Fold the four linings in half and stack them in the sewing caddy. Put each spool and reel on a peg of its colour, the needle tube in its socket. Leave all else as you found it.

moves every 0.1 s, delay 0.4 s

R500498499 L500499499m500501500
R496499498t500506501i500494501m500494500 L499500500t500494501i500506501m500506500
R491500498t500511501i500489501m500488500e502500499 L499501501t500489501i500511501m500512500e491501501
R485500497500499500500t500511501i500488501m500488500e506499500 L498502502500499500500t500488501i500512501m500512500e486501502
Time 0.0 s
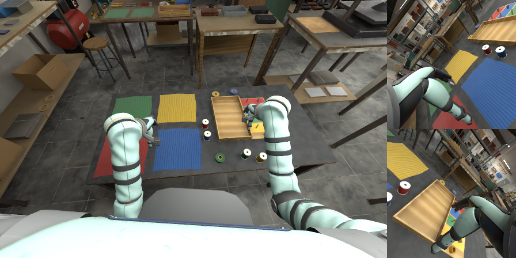C557 R562628348500600500506500600081t513490603i518589604m503590605e572619260 L461620323500600500494500400080t513510603i518411604m503410605e452623246

R479501495t500511500i500490500m500488500e506499500 L497504503t500489500i500510500m500511500e485501502
R473502494500499500500t500506500i500497500m500499500e506499501 L496506505500499500500t500490501m500503500e483501502
R467503493500498500500t501518500i500489500m500495500e507498504 L496508506t500499500i500500499m500502500e481501502
R464503492t500502500i500498500m500497500e501499504 L495509507501498500500t500497500i500501500m500502500e479501503
R462503492500498500500t500511499i500493499m500494499e498498506 L495509507t501484498i500510500m500506499e475500504
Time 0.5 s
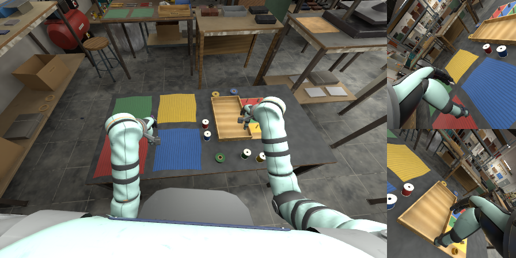C557 R557629347500600500505500600064t513501605i518577606m503578605e573619260 L460621325500600500495500400063t513499605i518423606m504423605e449624247

R461503492t500494500i500503500m500499500e495498507 L495509507500498499500t500500499i500502500m500502500e473498505
R461504492500498501500t500495500i500503500e495497509 L495509507500498499500e473496506
R461504492500498501500e497495512 L496510507t499508500e474496506
R462503492500498501500e498493516 L496510507500499500500e480496505
R463503492500498501500e497492518 L496509507500498500500e488497503
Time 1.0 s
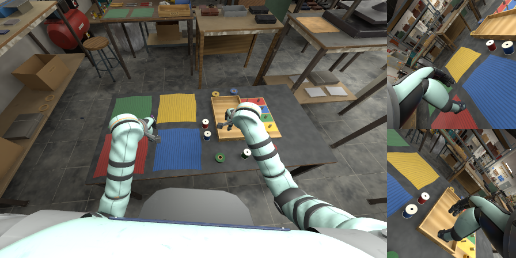C557 R539631343501600500502500600043t513514605i518568605m503571605e574618262 L458626329500600500498500400043t513486604i518432605m504429605e438624248

R464503492e495491519 L496508507501498500500
R467503493500498500500e494491519 L496507506
R472502494e493491516 L497506505500499500500
R479501495e493494511 L498504503
R485500496500499501500 L499503502500499500500
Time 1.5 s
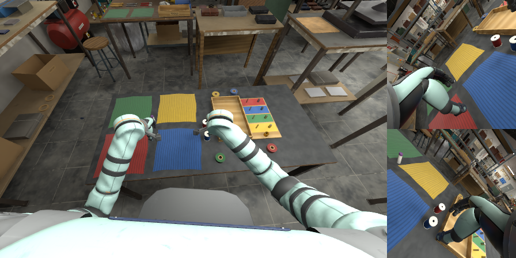C557 R517634339500600500499500600052t513507605i518572606m503572605e572615269 L456632333500600500501500400052t513493604i518428605m504428605e427622251

R492499497
R497499498
R500499499 L500499499
hold
hold
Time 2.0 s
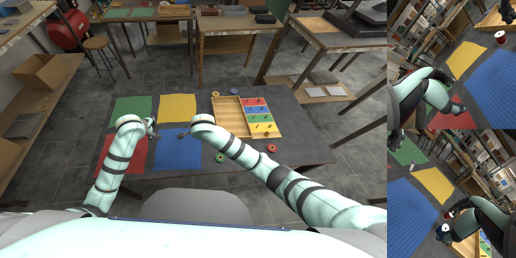C557 R505636337501600500497500600052t513507605i518572606m503572605e568611276 L454636336500600500503500400052t513493604i518428605m504428605e425622252

hold
L501498499
R501498499 L501497498
R501497498
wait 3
R501501499 L501501499e504503499
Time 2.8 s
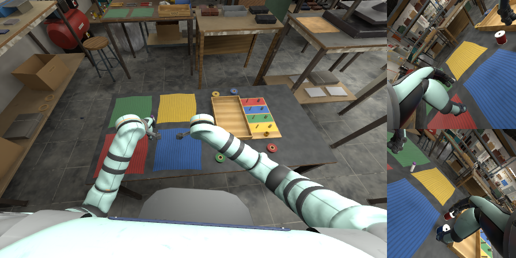C557 R504636337500600500497500600052t513507605i518572606m503572605e567611276 L454636336500600500503500400052t513493604i518428605m504428605e425622252

R501507499e500508501 L501507499e511510497
R501515499e500516502 L501514499e516519496
R501521500e500522502 L500520499e517525496
R500525500499500500500e500525501 L500525500e516526495
R500523499e499525501 L500524500500500500500e513524496
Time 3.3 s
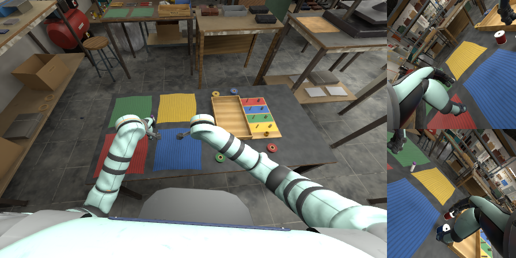C557 R505636337500600500497500600052t513507605i518572606m503572605e568611276 L455636335500600500503500400052t513493604i518428605m504428605e426621252

R500519499e500524501 L500520499e511523498
R500518499e500524502 L501517498e511523499
R500519499e500524502 L501518498e512523499
R500519499e500525501 L501519499e512523499
R500518499e499525501 L500518500e513522500
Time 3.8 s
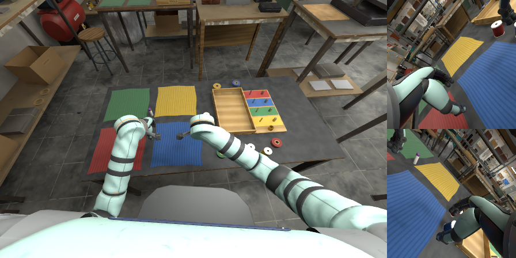C559 R504637333500600499497501600052t513507605i518572606m503572605e567611272 L454637331500600499503499400052t512493604i518428605m504428605e433622245

R501517499e500524502 L500517500e514522500
R501516499e500524502 L500516499e516522500
R500513499501500500500e498525503 L500513499e519522501
R500506500e497519503 L501506499e521516502
R500499500 Le515506501
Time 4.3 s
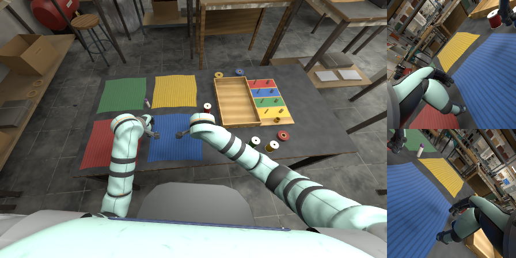C562 R504636327500600499497501600052t513507605i518572606m503572605e567612268 L454636326500600499503499400052t512493604i518428605m504428605e439622238

hold
hold
hold
L500499500
R501501500 L500500500
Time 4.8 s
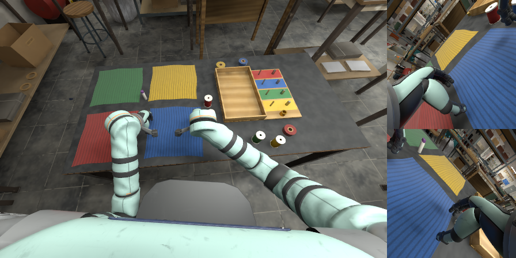C564 R504631323500600500497500600052t513507605i518572606m503572605e565614264 L454632321500600500503500400052t512493604i518428605m504428605e449622234

R501503499 L500503500501500500500e492501498
R500506499 L500506499e486501497
R500509499 L500509499e485501497
R500510500 L500510500e484501498
R501510500 L500510500e484500498
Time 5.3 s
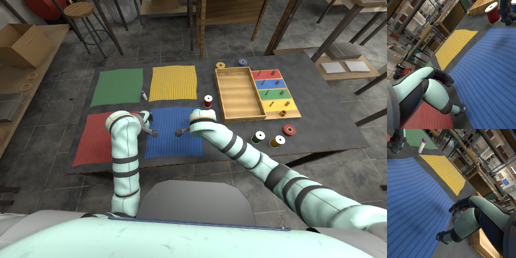C564 R504632323500600500497500600052t513507605i518572606m503572605e565613265 L454632322500600500503500400052t512493604i518428605m504428605e449622234

R500510499 L500510499e485500498
R500509499 L500509499e486499499
R501507499 L500508499e487499500
R500506499 L500506500e487499501
R500505500 L500504500e488499502
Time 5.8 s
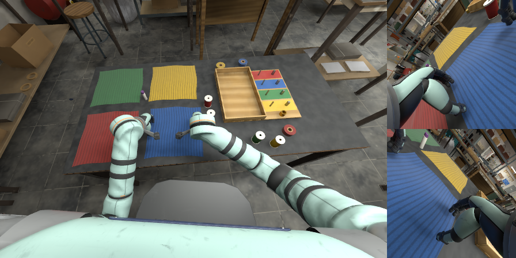C564 R504638323500600500497500600052t513507605i518572606m503572605e567613265 L454638322500600500503500400052t512493604i518428605m504428605e441623233

R500503500 L500503499e489499502
R501501499 Le491499502
R501500499
hold
hold
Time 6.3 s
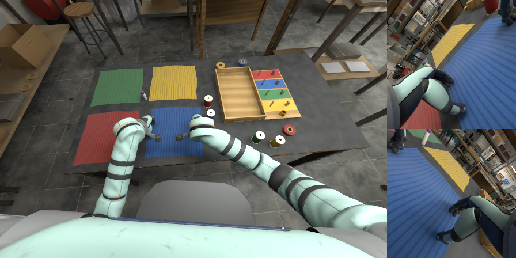C564 R504642323500600500497500600052t513507605i518572606m503572605e569613265 L453642322500600500503500400052t512493604i518428605m504428605e433622232

R500501499t500499500 L500501500e496499502
R500502499 L500502500e492499503
Le494499502
hold
hold
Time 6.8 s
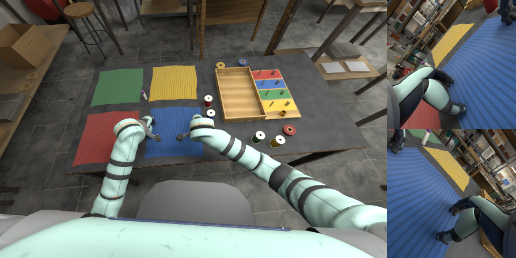C564 R504642324500600500497500600052t513507605i518572606m504572605e569613265 L453642322500600500503500400052t512493604i518428605m503428605e431622233

Rt500505500i500495500m500495500 Lt500493500i500506500m500505500
Rt500510500i500489500m500489500 Lt500487500i500512500m500511500
Rt500511500i500489500m500488500 Li500512500m500512500
R501503499t500511500i500489500m500488500 Lt500499500i500510500m500512500
Rt500506499i500496499m500499499 Lt500502500i500505500m500505500
Rt501522496i500486497m500496499 Lt501500500i500503500
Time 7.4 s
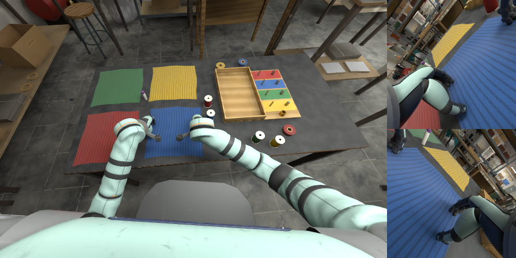C564 R503642324500600500497500600052t513507605i518572606m503572605e569613265 L453643323500600501503501400052t513494604i518429605m503428605e429622234

Rt503534489i499477493m500492497 Lt501485498i500509498m500503499
Rt504538487i499476493m500489497 Lt502471494i499518495m500507498
Rt503531487i499484494m500489497 Lt504462488i499525491m500511496
R500500500t502515493i500489497m500491498 Lt504466487i499519492m500511496
Rt501511496i500491498m500494500 Lt502482493i500512496m500510498
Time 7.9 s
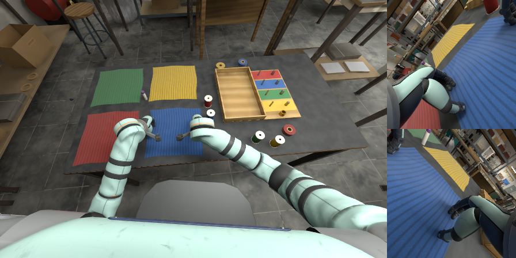C564 R503642324500600500497500600038t513512605i518563605m503561605e569613265 L453642323500600501503501400038t512491605i518439606m503441605e429622234

Rt501505499i500494499m500498501 Lt501490496i500508498m500504500
Rt500502501i500496500 Lt500496499i500505500m500500502
Rt500499501i500497500m500500501 L500500499t500499500i499504500m500499502
Rt499497502i500498500m500500501 Lt500501501i500503500m500499502
Rt499496502i500499501m500500501 Lt500503502i500502501
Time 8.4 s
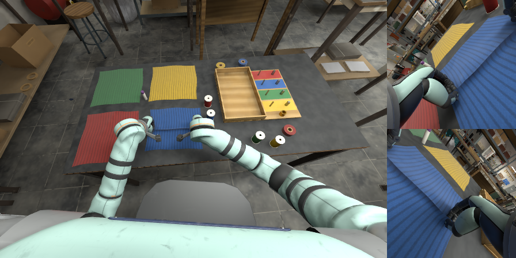C564 R504643324500600500497500600000t514536600i517548602m503548602e569613265 L453643322500600500503500400000t514466600i517455602m503454601e429622233

Rt499495502i500500501 Lt499504502m500500501
Ri500501501m500501501 Li500501501
Rt500497501 Lm500501501
Rt500497501 Lt500502501
Ri500502501
Rt500504499i500497499m500498500 Lt501493498i500505498m500503499
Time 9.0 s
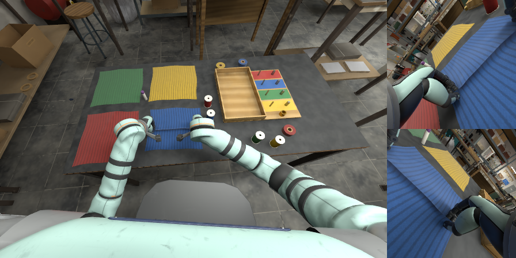C564 R504643324500600500497500600002t513532603i517547604m503547604e569613265 L454643323500600501503501400002t513469603i517456604m503454604e429622233

Rt502515494i500490496m500494498 Lt502482493i499512494m500507497
Rt503526487i499482492m501491496 Lt504471485i498519489m501511494
Rt504526485i499481490m501490495 Lt504471484i498521488m501509495
Rt504527484 Lt504471484
Ri498480490m500490495 Lt504470484m499508496
R500500499t504527484 L500500499i498522488m499509495
R500498498t504528484 L500497499e494499503
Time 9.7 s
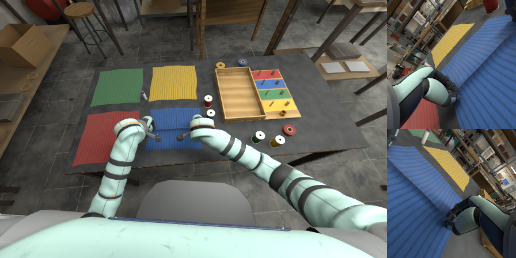C564 R504643324500600500497500600000t513534602i518546604m503546604e569613265 L453643322500600501503501400000t513469603i518457604m504459603e429622233

R499495498i498479489m501489495 L499494499t504470483i497524488m500509496e491499505
R499491499t504529484 L500492499t504469483e493499505
R500488499 L500489498i497524487m501507497e496499506
R501487499t504530483 L500486499t504468482m500508496e500499505
R501485499i498478488m500489494 L500485499i496524486e500499507
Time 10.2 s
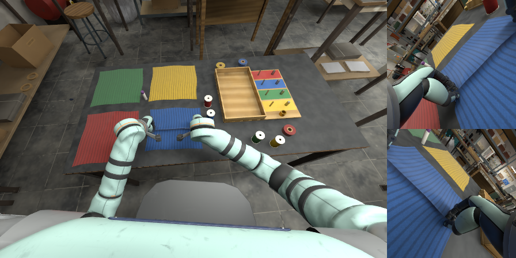C564 R504642323500600500497500600000t514534603i518545604m503545604e569613265 L454642322500600500503500400000t513468603i518457605m503462602e428622234

R500483499 L501483499t504467482e499499509
R500482499e496498504 L501482499m501508496e498500511
R500480500e500495510 L500480500e500499512
R501478499e501493513 L500478499t504466481m501508495e506500512
R501476499e501492514 L501476499i496525485m501508495e507500514
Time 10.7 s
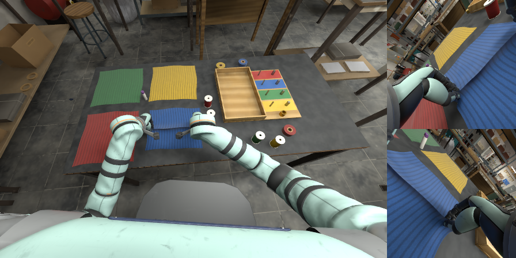C564 R504636323500600500497500600000t514534603i518545605m505545605e567613265 L453636322500600500503500400000t514469604i518459605m504463603e426621236

R501475499e499491514 L501475499e502499517
R500474499e498491514 L500474499e500497520
R500473499e497491514 L500473499e501497521
R500473499e496490514 L501473499e503496522
R500473499e495490514 L501473499e505496523
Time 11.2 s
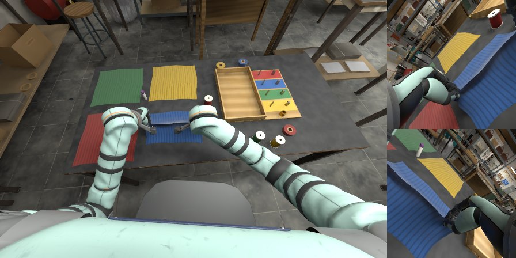C564 R504625323500600500497500600000t514534603i518545605m507544605e567611270 L454625322500600501503501400000t514468604i518458605m504464603e427621242

R500474499e494490513 L500473499e509496523
R500475500e494490512 L500475499e513496522
R500477500e496490512 L501477499e515496520
R501481499e497491510 L502479501501500500500e492491523
R501484499e497493508 L502482501e450478529
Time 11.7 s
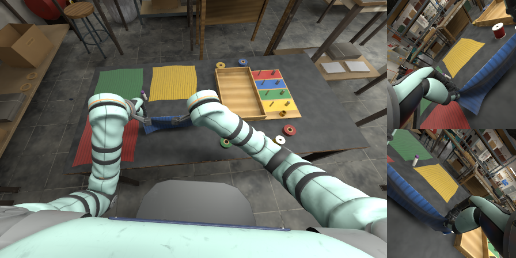C564 R504611323500600500497500600000t514534603i518545605m507544605e565606277 L454611322500600501503501400000t514468604i518458605m504464603e428619253

R499486499e498493507 L499487498499500501500e438470527
R499489499e499493506 L498491497e457475518
R500493498e501495505 L500493498e480486510
R502496498e501498503
hold
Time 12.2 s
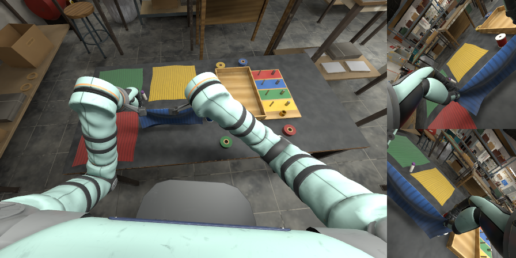C564 R504600323500600500497500600000t514534603i518545605m507544605e561601283 L454600322500600502503502400000t514468604i518458605m504464603e423614266

hold
hold
hold
R500498498
hold
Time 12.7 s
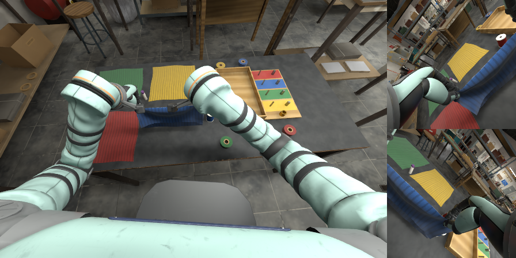C564 R504598323500600500497500600000t514534603i518545605m507544605e561599284 L454597322500600501503501400000t514468604i518458605m504464603e411607271

R501498497
hold
hold
hold
hold
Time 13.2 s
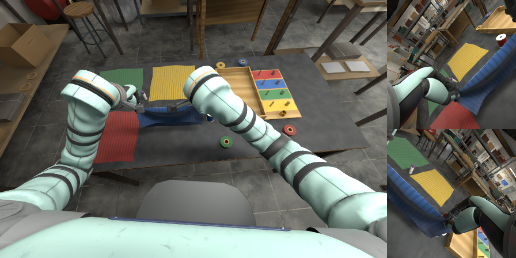C564 R504598323500600500497500600000t514534603i518545605m507544605e561599284 L454598322500600500503500400000t514468604i518458605m504464603e411607271

hold
hold
hold
R500498499 L500498499
R499497499500501501500e501497503 L499497501
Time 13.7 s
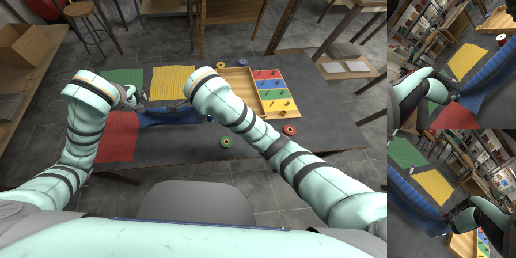C564 R504598323500600500497500600000t514534603i518545605m507544605e561599284 L454598322500600500503500400000t514468604i518458605m504464603e411607271

R498496499500502501500e503493506 L498496503500502501500e498497503
R496495500500503501500e505487512 L497495506500503501500e497496504
R495494500500504501500e506482516 L495494508500504501500e498496505
R494493500500505502500e505479517 L493494511499505502500e495494506
R492492501499506503500e502478516 L492493513499506502500e492490508
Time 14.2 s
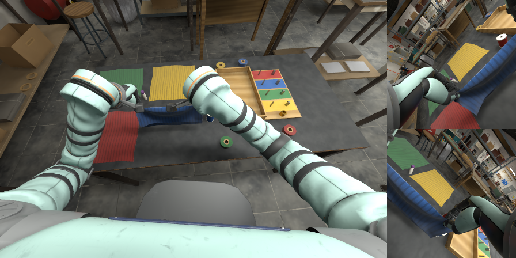C564 R503597323500600500498500600000t514534603i518545605m507544605e561599285 L453597323500600500502500400000t514468604i518458605m504464603e411607271

R491492501499506503500e499478515 L492491514500506502500e490488508
R491492501499506502500 L493492514500507502500e489487508
R491491500499506502500 L493492514500507502500e489486508
R491492500499507502500e495479512 L492492514500506502500e490487508
R491492501499507503500e495479511 L493491514500506502500
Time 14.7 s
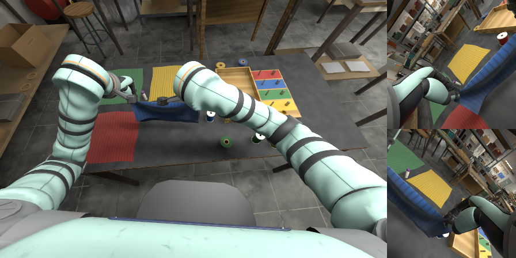C564 R499595324496600499507501600000t514534603i518545605m507544605e564589293 L449595329496600499493499400000t514468604i518458605m504464603e408603274

R491492501500506503500e495481509 L494492513500506502500
R492492500500505502500e494483507 L495493511500505502500
R494493500499504502500e495486505 L495494509500505502500
R495494500500503502500e496490504 L497495506500504501500
R497496500500502501500e497492503 L499495504500502501500
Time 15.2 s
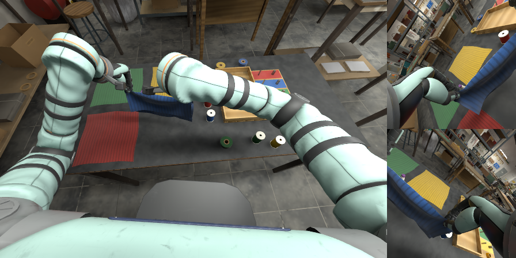C564 R493592325492600498520503598000t514534603i518545605m507544605e562576300 L445591337492600499481497402000t514468604i518458605m504464603e402596278

Re499496501
hold
hold
L501498499
hold
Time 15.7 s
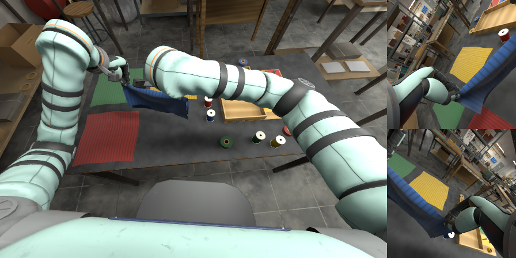C564 R490590326490600498526504597000t514534603i518545605m507544605e560567304 L443589342490599499474496403000t514468604i518458605m504464603e403594281

hold
hold
R501498498500501500500 B501500494
B502501483
B504502471
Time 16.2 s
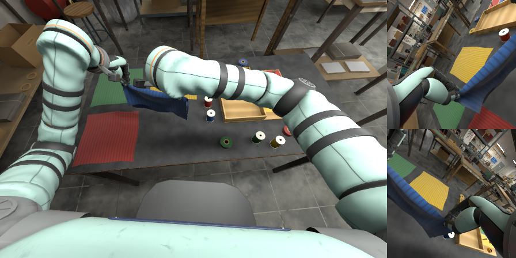C564 R490590326490599498526504597000t514534603i518545605m507544605e560567304 L443590342490599499474496403000t514468604i518458605m504464603e403594281

R501499500 B505502460
B507503449
B508503440
B509503433
B510504428
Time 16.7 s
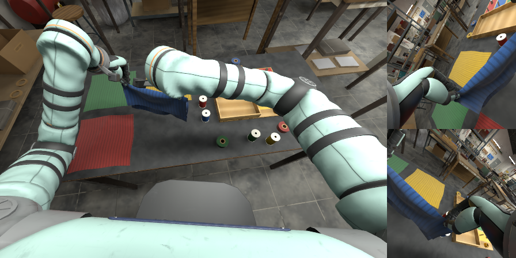C564 R490590326490600498527504596000t514534603i518545605m507544605e560566305 L443589342490599499474496403000t514468604i518458605m504464603e404594282

L501498498 B510504425
B510504425
B510504427
B509504432
B508503438
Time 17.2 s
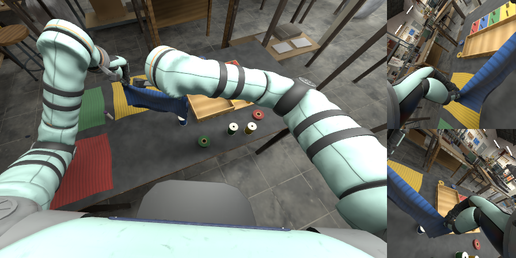C564 R490590326490599498526504596000t514534603i518545605m507544605e557567305 L443590342490599499474496403000t514468604i518458605m504464603e402594278

B507503446
B506502456
B505502467
B503501479
B501500491
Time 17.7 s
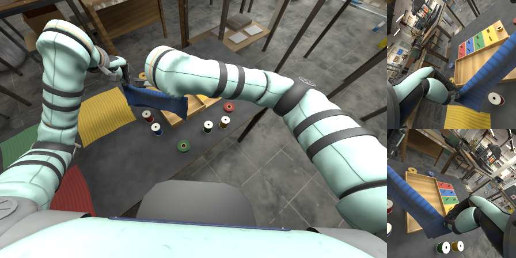C564 R490590326490599498526504596000t514534603i518545605m507544605e558566305 L443590342490599499474496403000t514468604i518458605m504464603e402594278

hold
hold
hold
hold
hold
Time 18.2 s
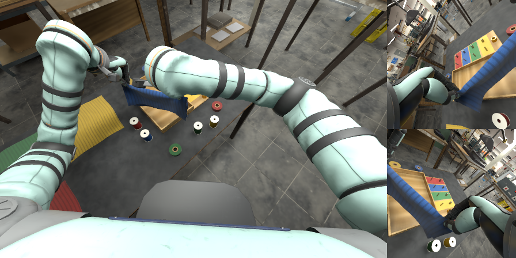C564 R490590326490599498526504596000t514534603i518545605m507544605e560566304 L442590342490599499474496403000t514467604i518458605m504464603e403594281

hold
hold
hold
hold
hold
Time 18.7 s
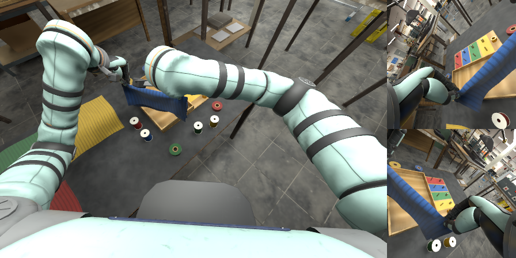C564 R490590326490599498526504596000t514534603i518545605m507544605e560567304 L443590342490599499474496403000t514467604i518458605m504464603e403594281

hold
hold
hold
hold
hold
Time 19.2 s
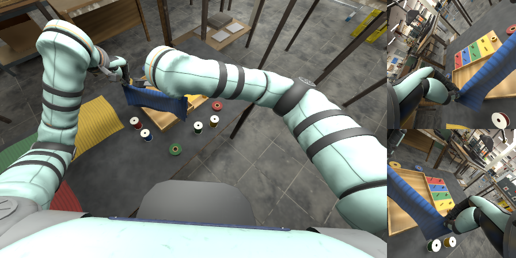C564 R490590326490599498526504596000t514534603i518545605m507544605e560566304 L443590342490599499474496403000t514467604i518458605m504464603e403594281

hold
hold
hold
hold
R500499499500501500500 L500498501500501500500
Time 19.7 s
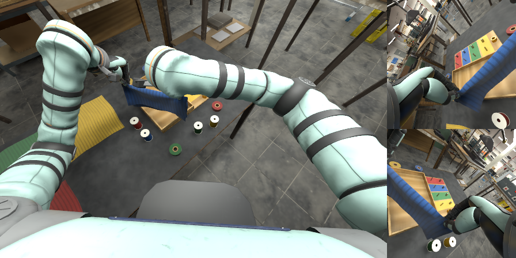C564 R490590326490599498526504596000t514534603i518545605m507544605e560566304 L443590342490599499474496403000t514467604i518458605m504464603e403594281

R498499500500502501500e498496501 L499499503500502501500
R497499500500502501500e498493502 L498499505500502501500
R496498500500503501500e496493502 L498499507500503501500
R494499501499504502500e494493502 L498500509500504501500
R492500502500505502500e493493502 L497500510499505502500
R491500502500506502500e491493501 L495499512499506502500
R491500502499506502500e490492501 L495499514500506502500
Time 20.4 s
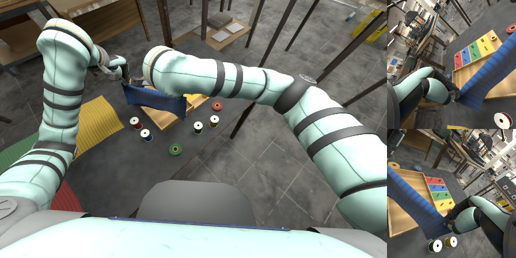C564 R489590327490599498529505596000t514534603i518545605m507544605e559564305 L442590344489599499472496404000t514467604i518458605m504464603e404594281

R490500502499506502500e490493501 L496500514500506503500
R490500502500506502500e489494500 L496500514500507502500
R490500503500506503500e489493500 L495500514500507502500
R489500502500506503500e488493499 L496500514500506502500
R489500503500506502500e487494499 L496500513500506502500
